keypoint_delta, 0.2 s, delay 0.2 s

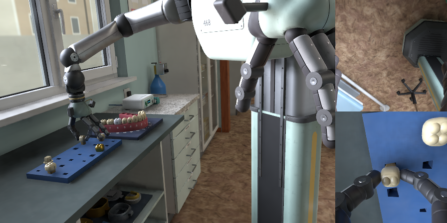R -367 354 1094, -1 100 0, 94 1 -34, 21, tips 0 -21 145, 23 102 129, 0 18 147, -23 102 129. L 132 91 324, 0 100 0, -43 0 90, 126, tips 0 76 145, 23 -74 147, 0 -74 147, -23 -74 147. Base. Camera 403, -2 24 97, 100 7 0

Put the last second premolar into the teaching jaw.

R500482500516500494484500505t500508498i500490508m500487495r500490508 B500500500
